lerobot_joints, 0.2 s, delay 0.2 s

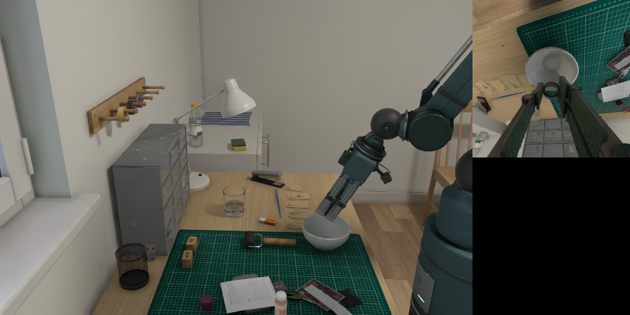R joints 17 -12 150 0 64 -1, 398 -110 887, 42 -12 -90, 27 96 0, 37. Torso joints 105. Camera 598 989 1474, 7 -93 -36, -100 -7 -1
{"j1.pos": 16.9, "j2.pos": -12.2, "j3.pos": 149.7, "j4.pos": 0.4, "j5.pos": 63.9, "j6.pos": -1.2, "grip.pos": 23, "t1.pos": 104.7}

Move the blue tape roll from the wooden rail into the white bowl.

{"j1.pos": 16.9, "j2.pos": -14.0, "j3.pos": 147.6, "j4.pos": 0.5, "j5.pos": 63.9, "j6.pos": -1.2, "grip.pos": 17, "t1.pos": 92.1}
